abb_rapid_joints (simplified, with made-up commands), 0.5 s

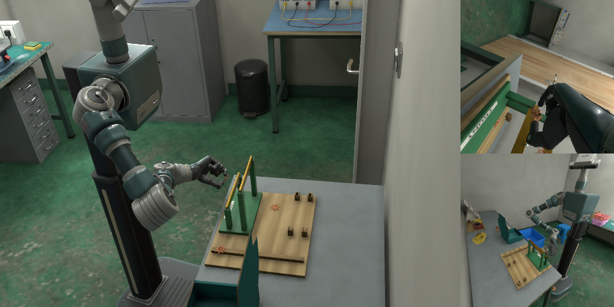R joints 57 27 -133 125 -51 -70 27, 320 80 896, 93 16 -34, -17 99 0, 19, tips 17 23 107, 18 69 108, 6 45 63, -10 43 56, -22 41 51. Torso joints 782. Base. Camera 956 -1072 1938, -38 72 -58, 91 40 -10
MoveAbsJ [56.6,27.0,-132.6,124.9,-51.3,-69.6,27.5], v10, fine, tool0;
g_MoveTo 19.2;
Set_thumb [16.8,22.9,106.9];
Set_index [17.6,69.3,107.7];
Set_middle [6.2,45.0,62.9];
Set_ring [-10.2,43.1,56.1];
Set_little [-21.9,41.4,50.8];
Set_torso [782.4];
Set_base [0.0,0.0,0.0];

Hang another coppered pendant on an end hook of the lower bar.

MoveAbsJ [55.6,27.9,-131.2,123.9,-52.0,-67.8,27.4], v20, fine, tool0;
g_MoveTo 4.1;
Set_thumb [17.0,30.9,103.9];
Set_index [18.9,60.3,103.7];
Set_middle [6.2,45.0,62.8];
Set_ring [-10.8,42.6,55.7];
Set_little [-21.3,40.9,51.2];
